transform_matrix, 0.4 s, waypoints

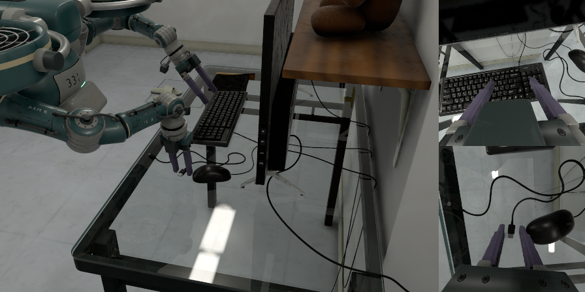R 381 68 13, 3 19 -98, 99 -16 0, 32. L 388 348 121, 62 -4 -79, -6 -100 0, 80. Camera 720 -861 713, -20 82 -53, 97 24 -1
right matrix: 0.159 0.987 0.031 0.381 0.969 -0.162 0.185 0.068 0.188 0.001 -0.982 0.013; gripper: 0.032
left matrix: 0.786 -0.056 0.616 0.388 -0.043 -0.998 -0.036 0.348 0.617 0.002 -0.787 0.121; gripper: 0.080

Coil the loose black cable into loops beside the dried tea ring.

right gripper: 0.000
